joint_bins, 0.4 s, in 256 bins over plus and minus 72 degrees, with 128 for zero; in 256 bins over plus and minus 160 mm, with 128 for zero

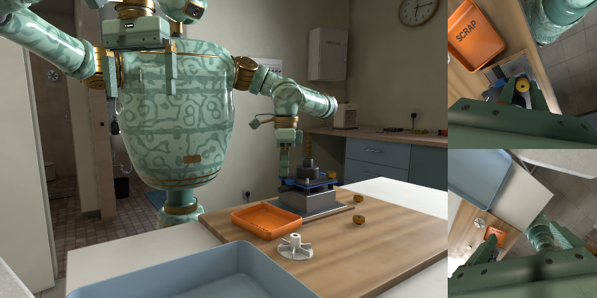R joints 117 45 -92 112 -112 119 -113, 413 -190 337, 0 0 -100, -64 -77 0, 110. L joints 58 50 -66 128 110 -122 -12, 354 197 119, 0 -1 -100, -81 59 -1, 30. Torso joints 375. Base. Camera 946 -285 309, -88 44 -17, 45 89 -2

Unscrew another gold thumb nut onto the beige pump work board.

128 128 128 128 128 128 128 255 120 125 138 128 131 118 50 70 128 128 128 128
